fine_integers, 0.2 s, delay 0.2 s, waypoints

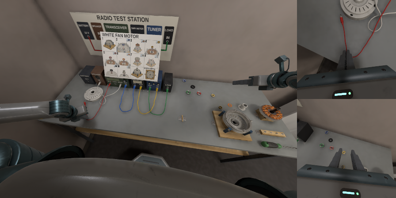R 645 -470 230, 65 12 -75, 18 -98 0, 37. L 360 497 22, 26 17 -95, 56 -83 0, 3. Base. Camera 126 11 662, 58 9 -81, 15 -99 0
64477,-46966,22960,-28626,-2584,-10880,3724,35958,49669,2220,-28834,-8851,-4608,321,0,0,0

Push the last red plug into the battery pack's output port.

64456,-46945,22990,-28639,-2575,-10901,3724,35308,47326,2019,-29352,-7504,-4670,445,4,54,3
